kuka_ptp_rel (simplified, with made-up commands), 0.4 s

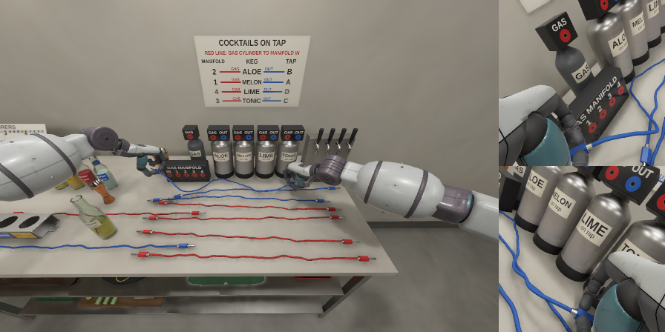R joints 87 56 -82 104 47 -38 39, 774 -198 47, 17 11 -98, 89 41 20, 1, tips 25 41 133, 28 70 135, 9 55 79. L joints 89 66 -70 89 90 -52 -8, 779 416 119, -3 -7 -100, -89 46 -1, 1, tips 24 -41 134, 27 -70 136, 9 -54 84. Torso joints 490. Base. Head 0 38. Camera 196 0 608, 79 0 -61, 0 -100 0

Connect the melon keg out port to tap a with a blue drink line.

R: PTP_REL {A1 4.44, A2 3.98, A3 -7.38, A4 -2.32, A5 21.80, A6 15.44, A7 -28.48}
R: GRIP(0.3)
L: PTP_REL {A1 3.26, A2 -5.46, A3 0.41, A4 3.39, A5 2.05, A6 -4.83, A7 -5.59}
L: GRIP(0.2)
L: SET_thumb({thumb_x 0.7, thumb_y -2.0, thumb_z -2.1})
L: SET_index({index_x 0.4, index_y 2.0, index_z -2.1})
L: SET_middle({middle_x 0.0, middle_y -0.3, middle_z -2.1})
